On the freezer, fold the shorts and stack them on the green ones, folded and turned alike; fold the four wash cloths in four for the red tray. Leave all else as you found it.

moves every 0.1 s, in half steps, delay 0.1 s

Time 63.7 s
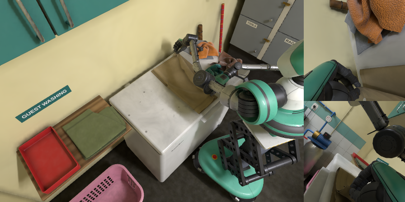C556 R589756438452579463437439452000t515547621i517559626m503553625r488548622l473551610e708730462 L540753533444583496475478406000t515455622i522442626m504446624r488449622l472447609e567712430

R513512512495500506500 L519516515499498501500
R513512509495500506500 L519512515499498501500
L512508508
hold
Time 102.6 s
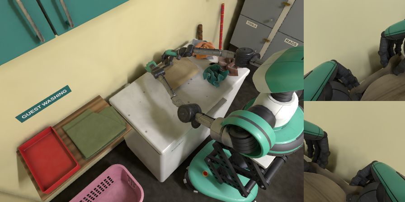C556 R516758514461592498427470561011t516532625i521558625m504558625r488559622l472561610e628706465 L495758495507592539553529421010t515467625i520442625m504441625r488441622l472439609e541718381

hold
Rt499495500i500503500m500503500r500503500l500503500 Lt500504500i501497500m500497500r500497500l500498500
Ri500503500m500503500 Lt500504500l500497500
Rt499497500 Lt500504500
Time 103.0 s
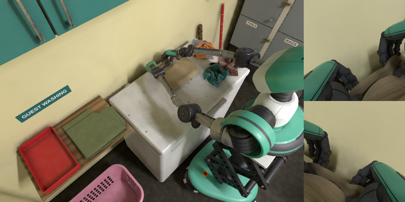C556 R516758514461592497427470561019t515527625i521562625m504562625r488562622l473564610e628706465 L495758495507592539553529421016t515469624i521438625m504438625r488438622l472436609e541718381

Rt499500500 Lt500503500i500499500r500499500
Rt500498500i500503500m500503500r500503500l500503500 Lt500504499i500497500m500497500r500497500l500497500
Rt500498500 Lt500504499
Lt500504500
Rt500499500
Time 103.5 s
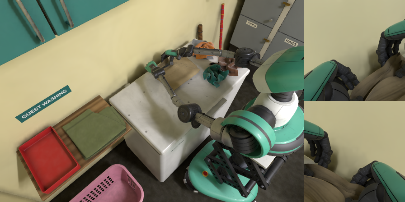C556 R515758514461592497427470561024t515526624i521565625m504565625r488565622l472567610e628706465 L495758495507592539553529421022t515473623i521435625m504435625r488435622l472432609e541718381

Rt499500500
Lt500501501
Rt500505499i500498500m500499500r500496500l500496500 Lt500500501
R500498500501500501500t501511498i500495499m500497499r500495500l500495500 L500498500501500501500
R495492506504502504500t501517496i499492498m500496499e499492501 L495492506506498503500
R491484510506502508500t501512497r500497500l500497499 L491484510509496505500t500499500
